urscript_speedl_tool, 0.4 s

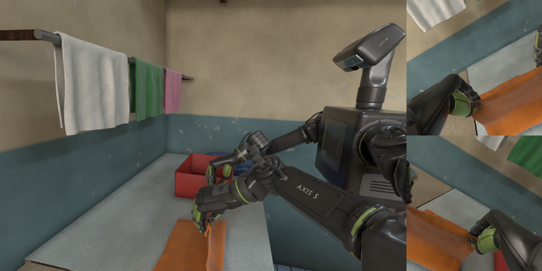R 50 323 657, -24 96 -15, -96 -21 17, 1, tips 15 35 125, 21 51 126, 5 52 127, -13 47 122, -27 49 109. L 19 323 466, -17 96 22, 96 21 -16, 0, tips 15 -37 125, 21 -52 126, 6 -51 127, -12 -47 122, -27 -49 109. Base. Camera 487, 1 21 98, 100 -4 0

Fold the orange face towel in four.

speedl(in_tool([0.000, -0.009, -0.002, 0.00, 0.00, 0.00]), a=5) # right
rq_move(255) # right
set_thumb([0.000, 0.000, 0.000]) # right
set_index([0.000, 0.000, 0.000]) # right
set_middle([0.000, 0.000, 0.000]) # right
set_ring([0.000, 0.000, 0.000]) # right
set_little([0.000, 0.000, 0.000]) # right
speedl(in_tool([0.001, 0.010, -0.002, -0.02, 0.00, 0.00]), a=5) # left
rq_move(255) # left
set_thumb([0.000, 0.000, 0.000]) # left
set_index([0.000, 0.000, 0.000]) # left
set_middle([0.000, 0.000, 0.000]) # left
set_ring([0.000, 0.000, 0.000]) # left
set_little([0.000, 0.000, 0.000]) # left
set_base([0.000, 0.000, 0.000])
